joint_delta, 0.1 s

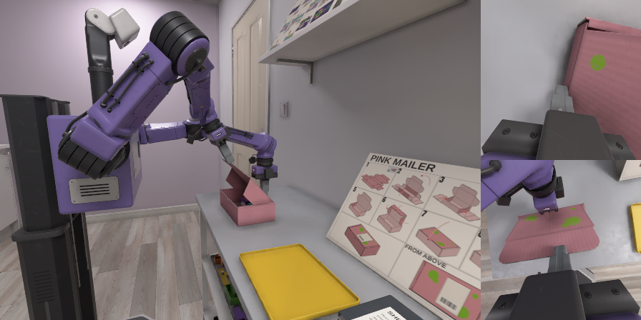R joints 141 20 65 118 -56 -77 110, 443 -12 226, 47 1 -88, 2 -100 0, 0. L joints 98 5 70 58 -45 -94 -11, 596 12 67, 1 0 -100, -100 -3 -1, 0. Torso joints 644. Base. Camera 212 -817 362, 32 93 -16, 95 -32 0

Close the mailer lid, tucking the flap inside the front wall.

R486486482539457532542501 L498498500496503498498500 B500500500
